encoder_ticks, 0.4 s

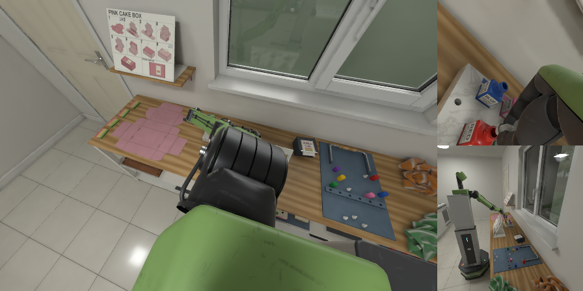R joints 15 43 43 -73 75, 311 -662 867, -30 0 -95, -13 -99 4, 1, tips 16 35 124, 16 58 126, 6 44 67, -10 41 60. Torso joints 860. Base. Head -72 56. Camera 72 -68 1603, 17 -53 -83, -95 -31 0
2213,2539,2540,1220,2904,1,16,35,124,16,58,126,6,44,67,-10,41,60,860,0,0,2048,1229,2685

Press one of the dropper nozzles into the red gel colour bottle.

2215,2532,2515,1256,2902,0,17,42,123,17,51,124,6,45,65,-10,42,59,860,0,0,2048,1229,2685
